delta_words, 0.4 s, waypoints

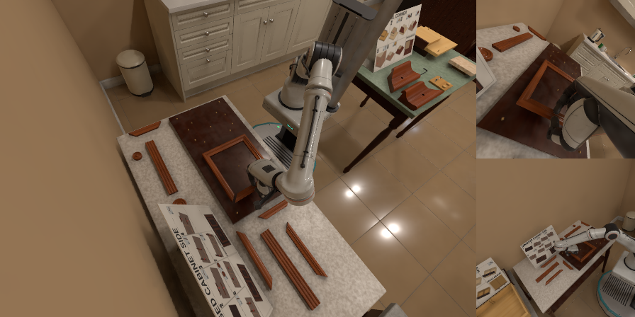R 127 807 354, 0 100 0, -45 0 90, 0, tips 24 50 155, 26 78 156, 9 64 88, -14 60 79, -31 60 72. Base. Camera 873, 6 86 51, 100 -7 0

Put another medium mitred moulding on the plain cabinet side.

R left 1 down 11 away 1 tipaway 0t501509496i501493496m500499500r500500500l501500501 B500500500
